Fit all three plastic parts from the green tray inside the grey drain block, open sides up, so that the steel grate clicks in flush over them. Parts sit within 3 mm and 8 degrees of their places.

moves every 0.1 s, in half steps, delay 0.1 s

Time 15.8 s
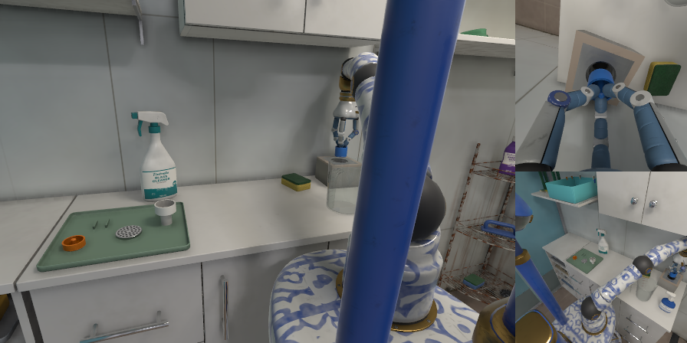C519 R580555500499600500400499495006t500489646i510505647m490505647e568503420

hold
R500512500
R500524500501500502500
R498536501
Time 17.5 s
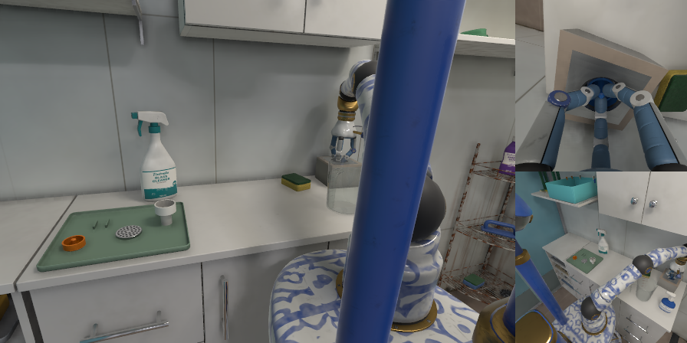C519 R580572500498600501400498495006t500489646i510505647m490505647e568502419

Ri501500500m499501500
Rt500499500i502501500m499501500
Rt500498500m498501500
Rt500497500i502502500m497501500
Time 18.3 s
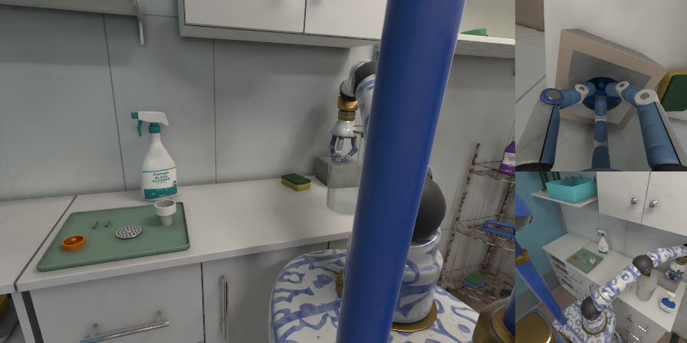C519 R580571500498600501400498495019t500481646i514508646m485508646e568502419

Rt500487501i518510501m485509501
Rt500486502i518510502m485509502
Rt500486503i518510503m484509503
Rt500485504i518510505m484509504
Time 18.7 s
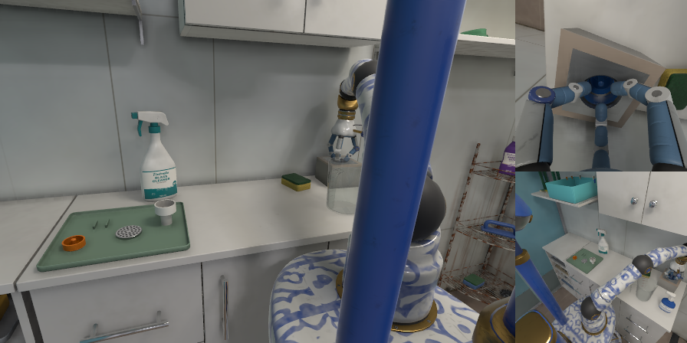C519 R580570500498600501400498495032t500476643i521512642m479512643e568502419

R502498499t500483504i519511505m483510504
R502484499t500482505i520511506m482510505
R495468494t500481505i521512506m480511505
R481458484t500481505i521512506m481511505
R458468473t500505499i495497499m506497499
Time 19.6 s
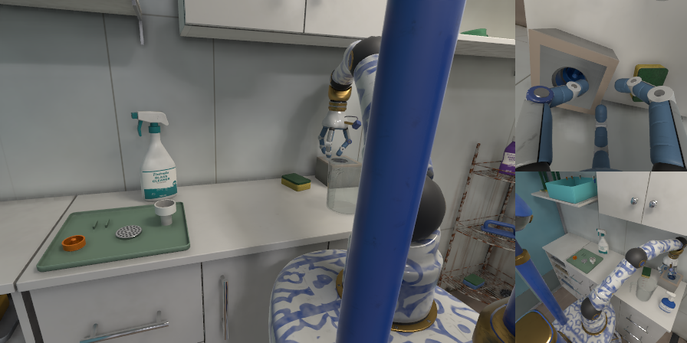C519 R567562491498600502400498495039t500473645i525514645m477513645e561489410

R404496437t500508498i487492497m512493497e456456448
R403498436t500500501i499499500m500500501
R403500436497500500500t500497501i501500501m497501501
R403500436
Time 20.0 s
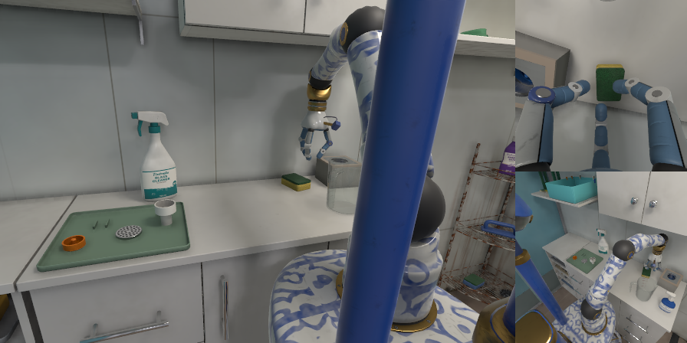C519 R547562478498600502400499495035t500474645i523513645m479512645e553479398

R404500437
R404498437
R405498439499500498500
R403500439
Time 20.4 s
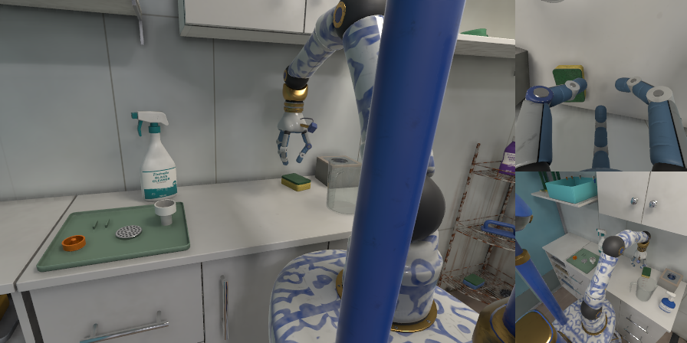C519 R527562465499600501400499495045t500470647i526515647m474515646e547474389

R404500437
R404500437
R403502436
R404502437497500500500
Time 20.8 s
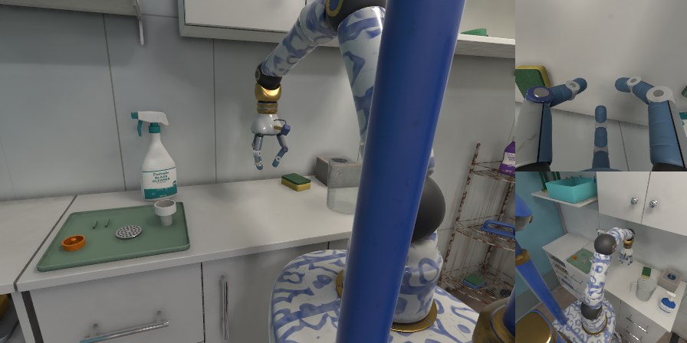C519 R507562452500600501400500495045t500470647i526515647m474515646e541471383

R404502437
R404502437
R403504436
R404504437
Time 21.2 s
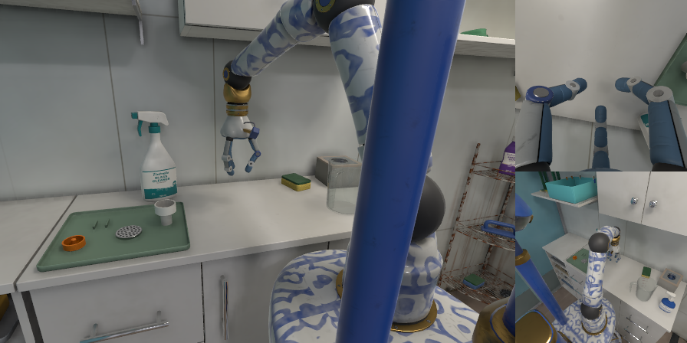C519 R486562439500600500400500495045t500470647i526515647m474515646e535472380

R405504439500500500500
R404506437
R405508439
R407510440498500501500
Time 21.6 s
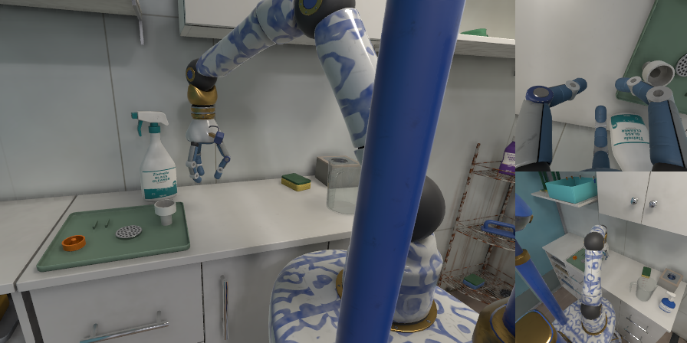C519 R466563426501600501400501495045t500470647i526515647m474515646e527474378

R412514444
R431516456
R453518469
R474514482
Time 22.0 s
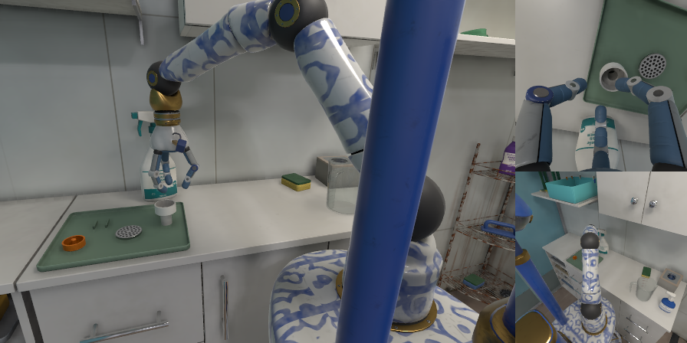C519 R449566414501600500400501495045t500470647i526515647m474515646e516479377

R491508492
hold
R500500500
hold
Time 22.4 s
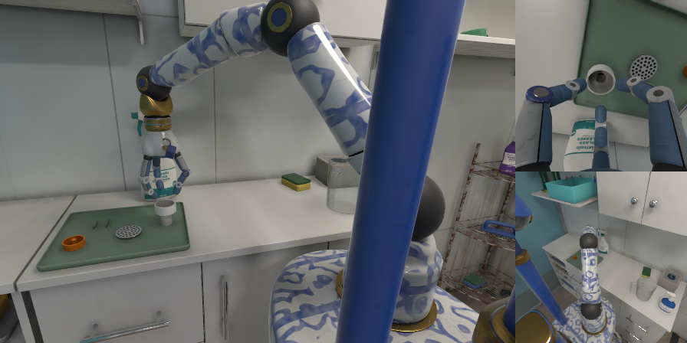C519 R445568412500600500400500495045t500470647i526515647m474515646e514480377

R500508500
R500524500
R501534502
R503536500e487508500
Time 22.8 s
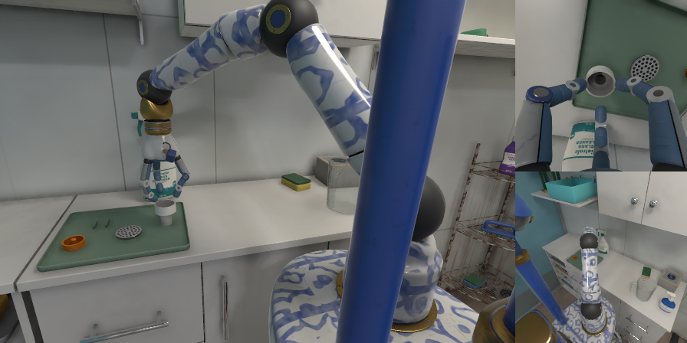C519 R445571412500600500400500495045t500470647i526515647m474515646e514481378

R502526499
hold
R500502500
hold
Rm500501500
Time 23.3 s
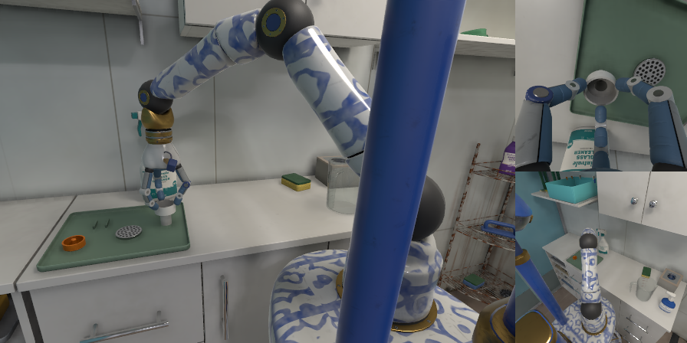C519 R445576412500600500400500495045t500469647i527515647m473515646e512482378

Rt500504499i495497499m505498499
R500502500t500506499i492496498m507496498
hold
Rt500504499m506496498
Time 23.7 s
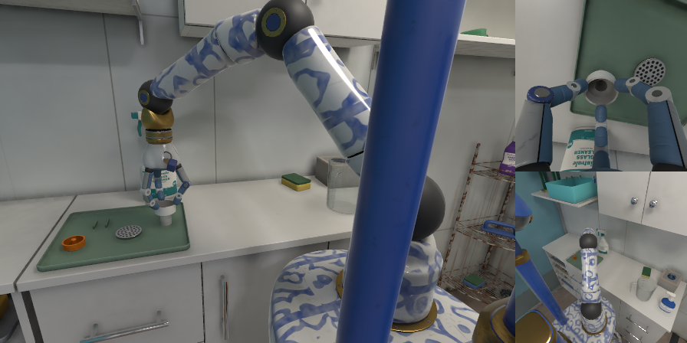C519 R445576412500600500400500495040t500472646i524514646m475514646e512482378

Rt500505498i493496498m507496498
Rt500505499m508496498
R501502502t500505499i491495497m509496497
Rt500505498i490495496m510495496
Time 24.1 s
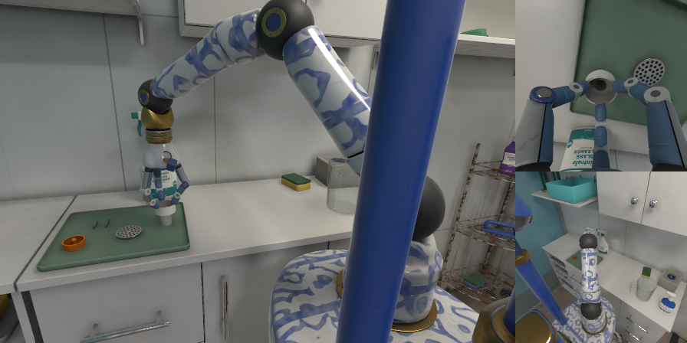C519 R445575412500600500400500495036t500475645i523513646m477513646e512482378

R501500502t500506498i489494496m511494496
R500498500t500507497i488494495m512494495
R504488502i487493495m512493495
R507474505
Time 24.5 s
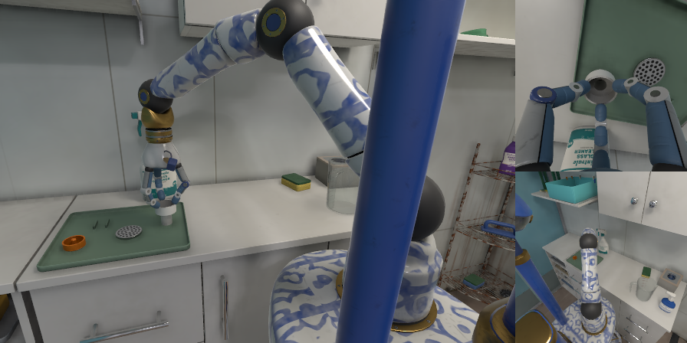C519 R445575412500600500400500495036t500475646i523513646m477513646e512482378

R521462519
R542456540
R564462559
R578472570
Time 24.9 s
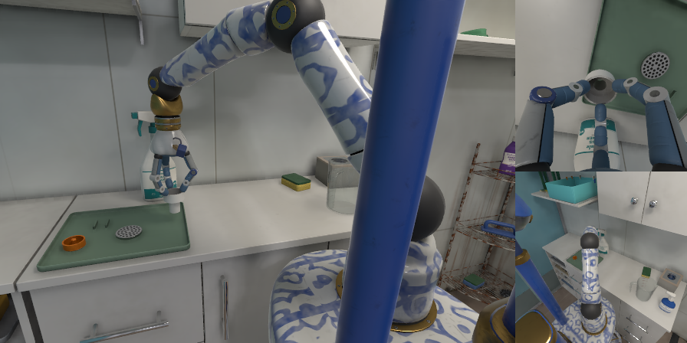C519 R451567418500600500400500495036t500475646i523512646m477512646e516479378

R585484575
R588492578
R588496578
R586498579
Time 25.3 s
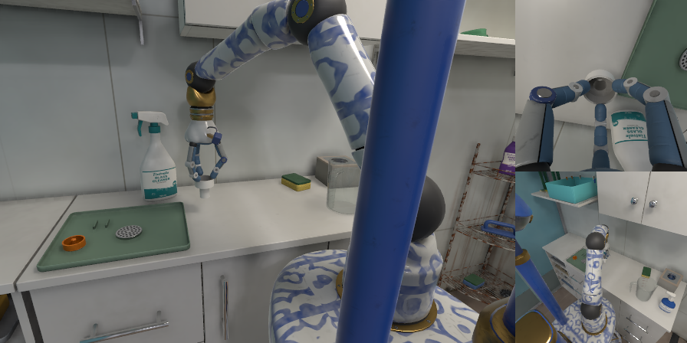C519 R469564433500600500400500495036t500475646i523512646m477512646e525476381

R586498579
R588496578
R588496578
R588496575
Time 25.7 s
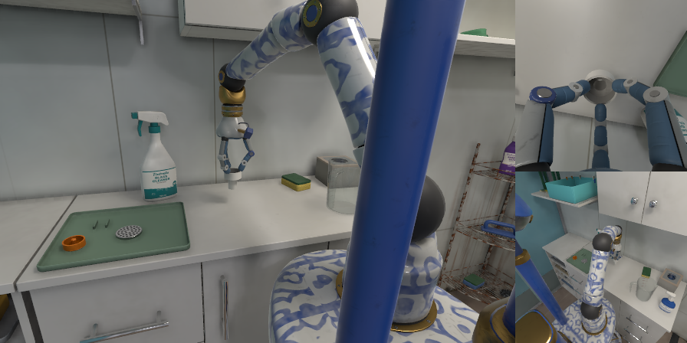C519 R487564449500600500400500495036t500475646i523512646m477512646e532476386

R588496575
R591494575
R591492572
R592492571
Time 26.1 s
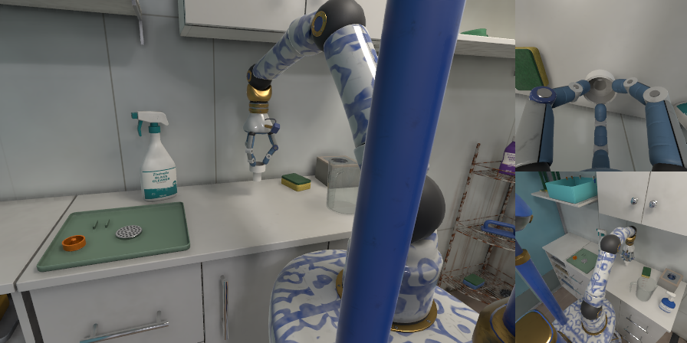C519 R506563465500600499400500495036t500475646i523512646m477512646e538478393

R593488568502500499500
R596486565
R597482561
R599478554
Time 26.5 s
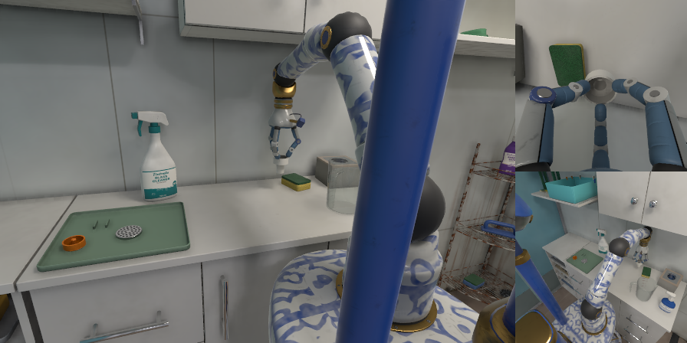C519 R526560479500600499400500495036t500475646i523512646m477512646e544482401

R601474547
R605470542
R605472539
R608480537
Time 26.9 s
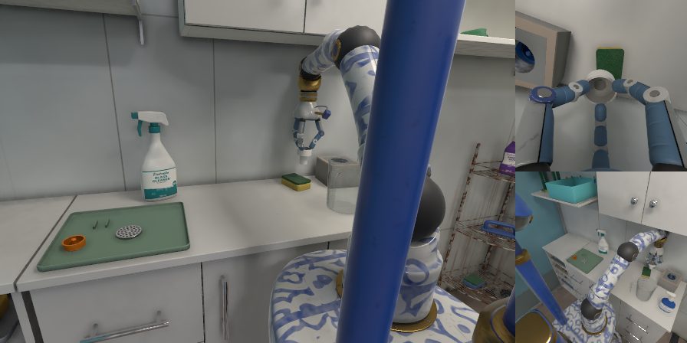C519 R547555489500600499400500495036t500475646i523512646m477512646e552487408

R608488537
R608494537
R595500531
R579504524
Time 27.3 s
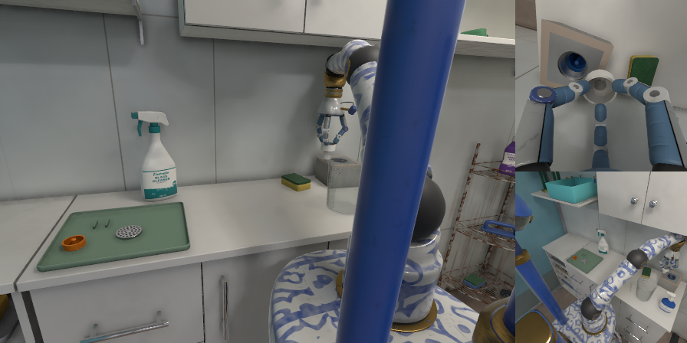C519 R569552496500600499400500495036t500475646i523512646m477512646e562495415

R554518517
R532536512
R515546505
R505546503
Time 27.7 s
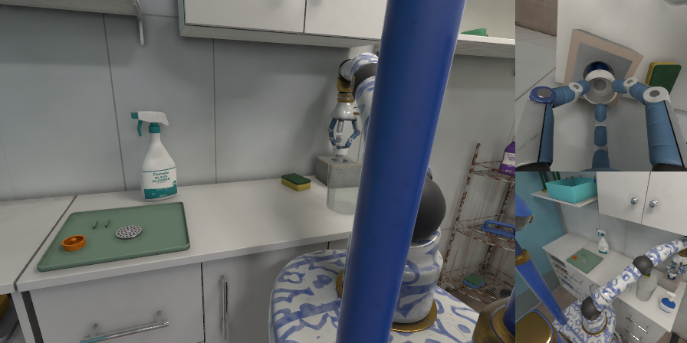C519 R579557500501600499400501495036t500475646i523512646m477512646e568503420

R501532502
R500516500
hold
hold
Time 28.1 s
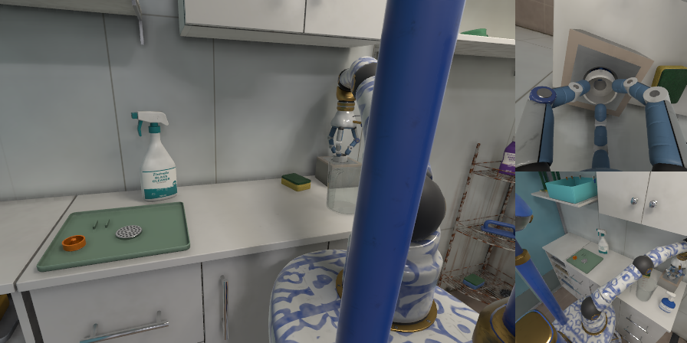C519 R580563500501600499400501495036t500475646i523512646m477512646e568503420

hold
R499502498
R497504500
R497506500
R500508500
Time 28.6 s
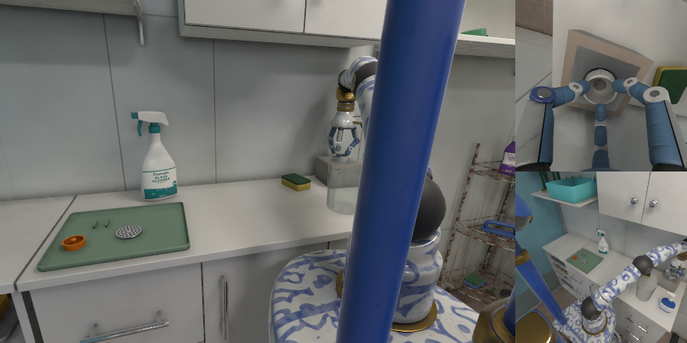C519 R580564500501600500400501495036t500475646i523512646m477512646e568503419

hold
hold
hold
R500506500
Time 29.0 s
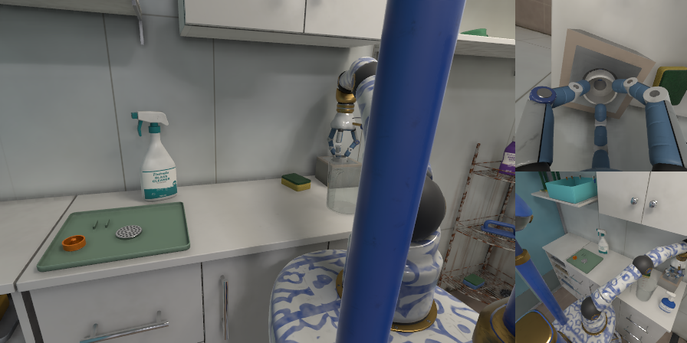C519 R580565500501600500400501495036t500475646i523512646m477512646e568503419

R500514500
R500518500
R500516500
hold
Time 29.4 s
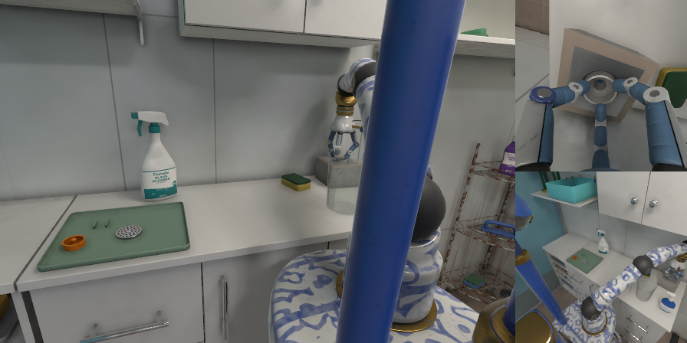C519 R580568500501600500400501495036t500475646i523512646m477512646e568503420

hold
R500500500
hold
Rm512494495
R500496500t500504498i492496496m508496497
R499492498t500498500i500501499m500501500
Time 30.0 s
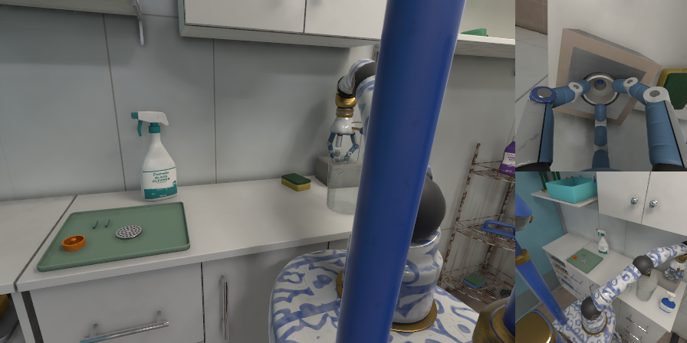C519 R580569500501600500400501495036t500474646i523512646m477512646e568503420

R495482497t500493501i505504500m495504501
R487472490t500492501i506505501m494505501
R462472474t500495501e475458474
R437480457m498501500e461436457
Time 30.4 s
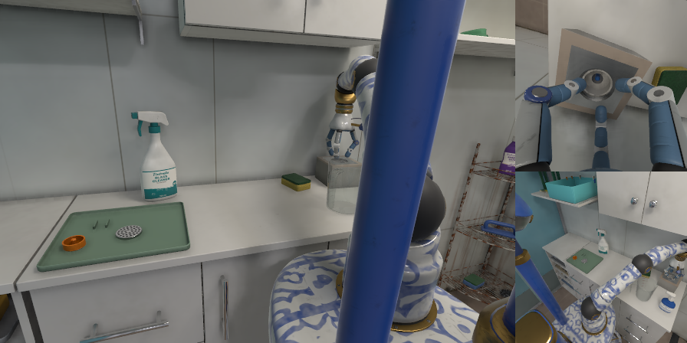C519 R578565499501600500400501495047t500468646i527516646m473516646e567501418

R416486445i501500500
R410490441
R406494436
R404496435
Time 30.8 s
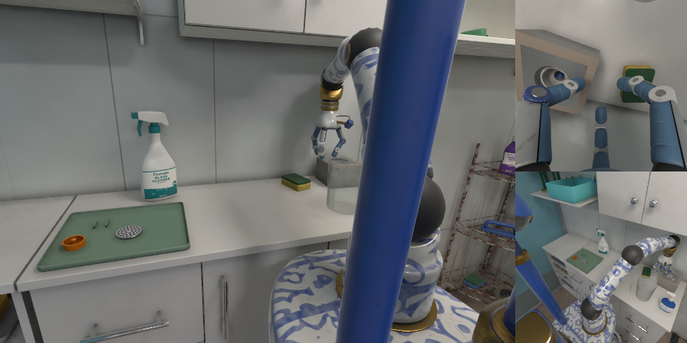C519 R561562487501600500400501495050t500467647i528516646m472516646e559487408

R406496436
R405498439
R405498439
R404498437
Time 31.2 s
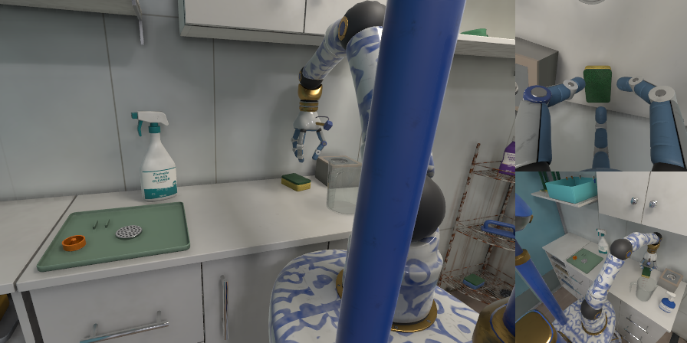C519 R541562474501600500400501495050t500467647i528516646m472516646e552478397

R406500436
R406500436
R407500438
R407500438
